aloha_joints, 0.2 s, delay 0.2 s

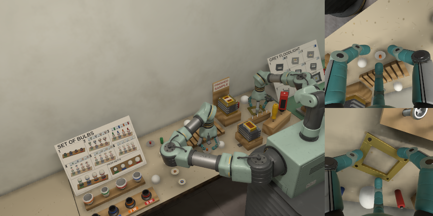R joints 88 28 -115 49 -97 82 99, 638 -308 20, 0 0 -100, 25 97 0, 75, tips 0 -41 146, 41 22 147, -42 23 146. L joints 83 45 -78 119 -133 122 121, 429 201 149, 0 0 -100, 0 100 0, 38, tips 0 27 147, 23 -13 147, -24 -13 147. Torso joints 348. Base. Camera -520 795 1344, 72 -28 -63, -44 -89 -12
[1.454, 0.791, -1.359, 2.079, -2.319, 2.133, 2.110, 0.27, 0.000, 0.027, 0.147, 0.023, -0.013, 0.147, -0.024, -0.013, 0.147, 1.539, 0.490, -2.009, 0.854, -1.690, 1.431, 1.731, 0.53, 0.000, -0.041, 0.146, 0.041, 0.022, 0.147, -0.042, 0.023, 0.146, 0.348, 0.000, 0.000, 0.000]

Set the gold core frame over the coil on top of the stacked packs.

[1.454, 0.792, -1.359, 2.081, -2.319, 2.133, 2.111, 0.27, 0.000, 0.027, 0.146, 0.023, -0.014, 0.147, -0.023, -0.013, 0.147, 1.600, 0.514, -2.019, 0.919, -1.699, 1.471, 1.740, 0.41, 0.000, -0.032, 0.144, 0.022, 0.013, 0.143, -0.024, 0.014, 0.143, 0.348, 0.000, 0.000, 0.000]
